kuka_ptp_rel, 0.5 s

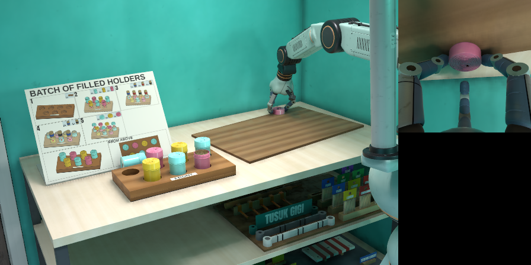R joints 7 75 34 1 41 -61, 786 -106 33, 41 -5 -91, 56 80 21, 56, tips 0 -36 147, 32 19 147, -31 18 147. Torso joints 302. Base. Camera -819 1003 602, 86 -40 -33, -44 -90 -5

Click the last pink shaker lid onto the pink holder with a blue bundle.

PTP_REL {A1 -0.44, A2 -3.91, A3 7.12, A4 -0.32, A5 1.78, A6 0.58}
GRIP(36.1)
SET_thumb({thumb_x 0.0, thumb_y 1.8, thumb_z -0.6})
SET_index({index_x -2.6, index_y -2.6, index_z -0.7})
SET_middle({middle_x 2.5, middle_y -1.3, middle_z -1.1})
